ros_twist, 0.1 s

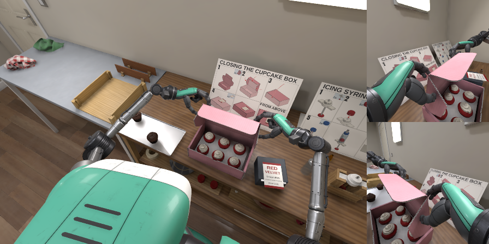R 582 -159 229, -5 68 -73, 80 47 38, 53, tips 13 13 124, 24 80 126, 7 80 125, -10 40 66, -21 39 60. L 581 98 233, -6 -68 -73, -80 47 -37, 53, tips 13 -12 124, 24 -81 126, 6 -80 125, -10 -40 66, -21 -39 60. Base. Camera 32 -150 913, 51 33 -79, 47 -88 -7

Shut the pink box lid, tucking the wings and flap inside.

right_twist: {linear: {x: -0.055, y: 0.007, z: -0.016}, angular: {x: 0.17, y: -0.44, z: -0.21}}
right_gripper: {position: 0.033}
right_thumb: {thumb_x: 0.006, thumb_y: 0.050, thumb_z: -0.009}
right_index: {index_x: -0.010, index_y: -0.030, index_z: 0.000}
right_middle: {middle_x: 0.000, middle_y: -0.029, middle_z: -0.009}
right_ring: {ring_x: 0.000, ring_y: 0.000, ring_z: 0.000}
right_little: {little_x: 0.011, little_y: 0.001, little_z: 0.001}
left_twist: {linear: {x: -0.067, y: -0.002, z: -0.030}, angular: {x: -0.13, y: -0.49, z: 0.21}}
left_gripper: {position: 0.036}
left_thumb: {thumb_x: 0.000, thumb_y: -0.058, thumb_z: -0.011}
left_index: {index_x: 0.000, index_y: 0.041, index_z: 0.000}
left_middle: {middle_x: 0.000, middle_y: 0.028, middle_z: 0.000}
left_ring: {ring_x: 0.000, ring_y: 0.000, ring_z: -0.009}
left_little: {little_x: 0.010, little_y: 0.000, little_z: -0.010}
cmd_vel: {linear: {x: 0.000, y: 0.000}, angular: {z: 0.00}}
